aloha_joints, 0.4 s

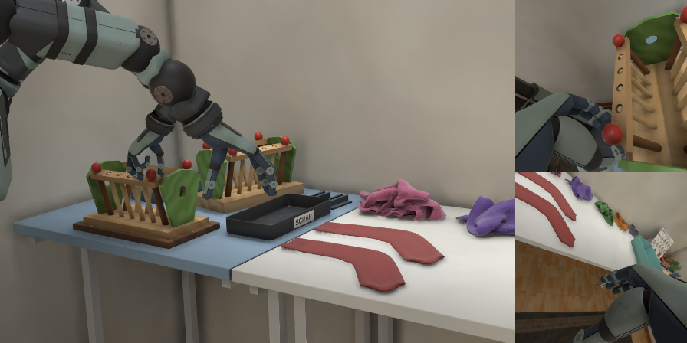R joints 164 49 12 111 39 -7 -42, 503 -358 252, -1 0 -100, 100 0 -1, 81, tips 13 -10 103, 18 89 104, 3 90 105, -11 90 102. L joints 140 -3 12 103 31 -61 162, 422 233 169, 20 18 -96, 97 -19 17, 33, tips 13 -16 104, 20 -62 106, 5 -62 105, -8 -33 54. Torso joints 724. Base. Camera 260 -1486 531, 23 95 -21, 97 -25 -4
[2.436, -0.056, 0.202, 1.802, 0.541, -1.067, 2.822, 0.41, 0.013, -0.016, 0.104, 0.020, -0.062, 0.106, 0.005, -0.062, 0.105, -0.008, -0.033, 0.054, 2.861, 0.864, 0.213, 1.938, 0.674, -0.122, -0.730, 1.00, 0.013, -0.010, 0.103, 0.018, 0.089, 0.104, 0.003, 0.090, 0.105, -0.011, 0.090, 0.102, 0.724, 0.000, 0.000, 0.000]

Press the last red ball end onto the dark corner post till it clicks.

[2.473, -0.063, 0.209, 1.806, 0.549, -1.101, 2.814, 0.41, 0.013, -0.016, 0.104, 0.020, -0.063, 0.106, 0.005, -0.062, 0.105, -0.008, -0.034, 0.055, 2.862, 0.864, 0.213, 1.939, 0.674, -0.122, -0.730, 1.00, 0.013, -0.010, 0.103, 0.018, 0.089, 0.104, 0.003, 0.090, 0.105, -0.011, 0.090, 0.102, 0.724, 0.000, 0.000, 0.000]
